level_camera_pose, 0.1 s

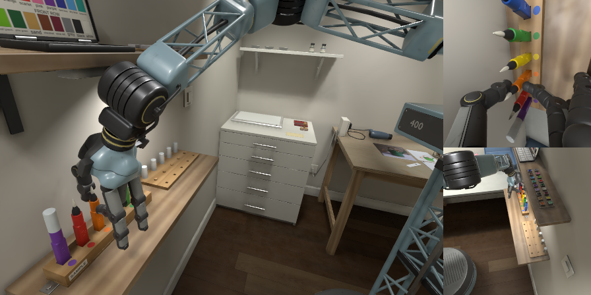R -257 329 409, -44 89 13, 81 45 -38, 19, tips 0 -22 176, 30 115 165, 0 20 177, -30 116 164. Base. Camera 443, 3 41 91, 100 -7 0
R436582352456589513581545462019t500500500i500500500m500500500r500500500 B500500500

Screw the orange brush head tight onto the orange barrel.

R436583352456589513561540431004t500506498i500497502m500491498r500497503
